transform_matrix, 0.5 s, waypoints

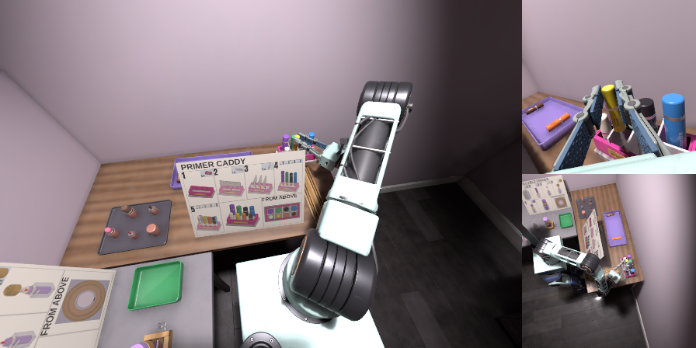R 560 -150 154, 77 63 -1, 63 -77 0, 21. Base. Head -10 54. Camera -8 122 735, 58 -10 -81, -17 -98 0
matrix: 0.004 0.634 0.773 0.560 0.006 -0.773 0.634 -0.150 1.000 0.002 -0.007 0.154; gripper: 0.021
base: 0.000 0.000 0.000
head: -0.176 0.942

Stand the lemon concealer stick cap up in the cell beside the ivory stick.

matrix: 0.014 0.628 0.778 0.559 0.014 -0.778 0.628 -0.150 1.000 0.002 -0.020 0.115; gripper: 0.000
head: -0.175 0.940
